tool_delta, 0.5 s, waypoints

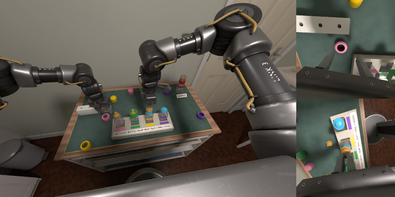R 8 437 341, 0 100 0, 13 0 -99, 9. L -282 538 368, 1 100 0, 100 -1 -2, 67. Base. Camera 643, 0 75 67, 100 0 0

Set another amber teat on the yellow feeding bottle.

R500501500500499500497 L504480539501501483500 B500500500
